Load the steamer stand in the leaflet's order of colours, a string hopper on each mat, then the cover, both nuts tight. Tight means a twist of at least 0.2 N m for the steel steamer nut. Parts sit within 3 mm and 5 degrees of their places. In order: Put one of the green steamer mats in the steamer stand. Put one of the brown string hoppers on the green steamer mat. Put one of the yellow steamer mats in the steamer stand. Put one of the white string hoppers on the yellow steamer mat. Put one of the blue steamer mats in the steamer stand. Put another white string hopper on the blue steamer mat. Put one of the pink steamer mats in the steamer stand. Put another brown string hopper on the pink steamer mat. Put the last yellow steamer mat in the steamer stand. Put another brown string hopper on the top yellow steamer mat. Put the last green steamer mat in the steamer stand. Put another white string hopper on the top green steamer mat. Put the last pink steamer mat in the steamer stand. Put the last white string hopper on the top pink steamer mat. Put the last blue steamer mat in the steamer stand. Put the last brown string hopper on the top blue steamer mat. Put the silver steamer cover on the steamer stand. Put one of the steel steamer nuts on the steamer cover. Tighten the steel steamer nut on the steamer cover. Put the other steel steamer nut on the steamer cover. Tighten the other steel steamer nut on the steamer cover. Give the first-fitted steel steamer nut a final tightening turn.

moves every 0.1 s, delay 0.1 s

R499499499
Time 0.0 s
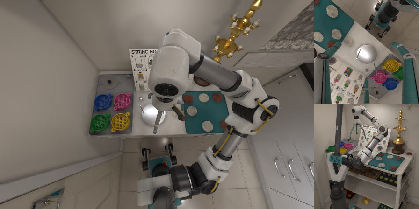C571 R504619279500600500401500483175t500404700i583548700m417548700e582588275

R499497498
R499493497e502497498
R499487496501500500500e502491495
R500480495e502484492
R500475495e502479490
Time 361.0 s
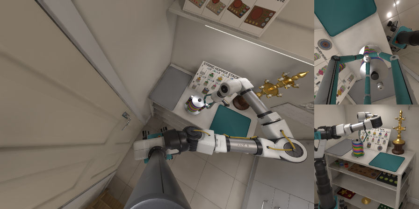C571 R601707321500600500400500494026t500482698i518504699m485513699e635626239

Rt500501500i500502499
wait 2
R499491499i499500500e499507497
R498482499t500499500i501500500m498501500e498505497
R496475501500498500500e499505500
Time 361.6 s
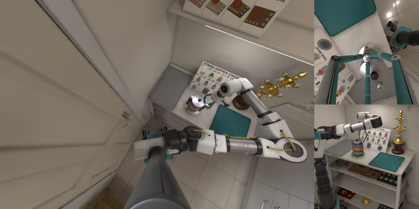C571 R601706321500600500400500494026t500482698i518506698m485513699e636626239

R493472504500495500500t500497501i502503501m497500500
R486479508500490500500t500496501i502504501m497499500
R480487512500486500500t500496501i501504501m497498500
R474494515500481500500t500497501i501503501
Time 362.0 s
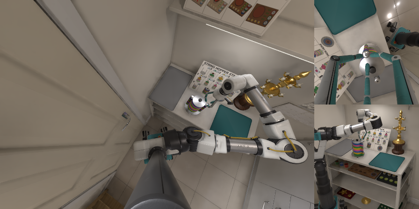C571 R600697321500600500401500489032t500479699i520509699m481514699e636626240

R470498517500478500500
R468499518500476500500m499500500
R468499519500476500500i500501500
R468499519500476500500
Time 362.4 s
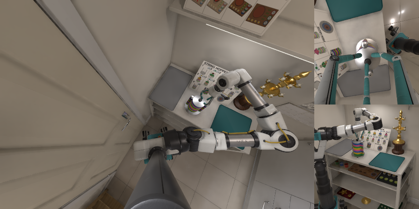C571 R591696326500600500406500467035t500476700i521511699m480512699e638632252

R467499519501476500500
R467499519501476500500
R468499518500476500500
R472500516500479500500
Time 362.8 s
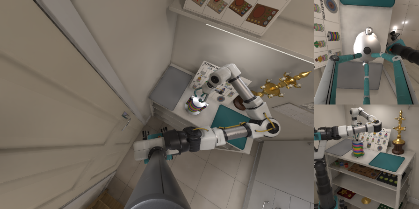C571 R581696333500600500418500443036t500476700i521512699m479512699e638645268

R477503512500483499500
R484508507500489499500
R490512503500490500500
R495511501500475500500
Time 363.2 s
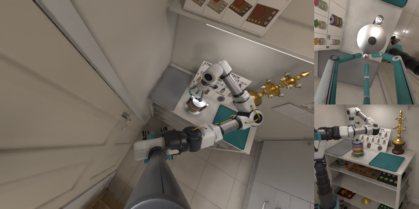C571 R574697337500600500432500427036t500476700i521512699m479512699e635657282

R497507500500455500500
R498502499501439500500
R498500499501432500500
R499498499500430500500
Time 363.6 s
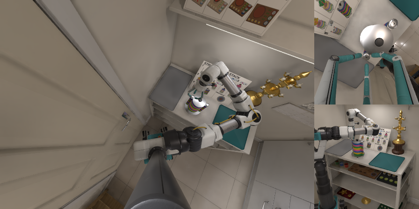C571 R573700338500600500466500406036t500476700i521512699m479512699e634658282

R499498499500429500500
R499498499500428500500
R499499499500428500500
R499498499500428500500
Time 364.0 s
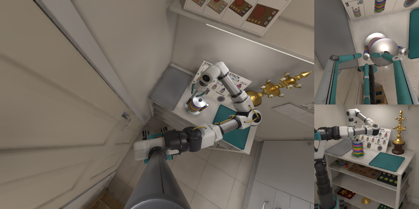C571 R573700338500600500543500410036t500476700i521512699m479512699e635658282

R498499499500432500500e502493495
R498499499500451500500
R498499499500472500500
hold
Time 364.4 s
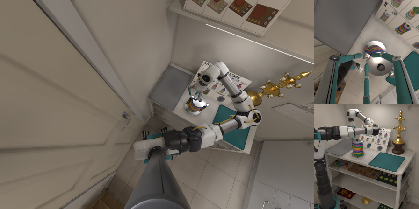C571 R573701338500600500592500462036t500476700i521512699m479512699e635657282

R499498499
hold
hold
hold
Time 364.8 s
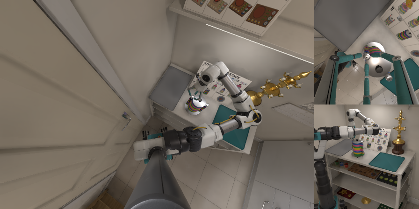C571 R573701338500600500596500471036t500476700i521512699m479512699e635657282

hold
hold
hold
R498498498
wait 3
R499502499
R499504500
R499507500
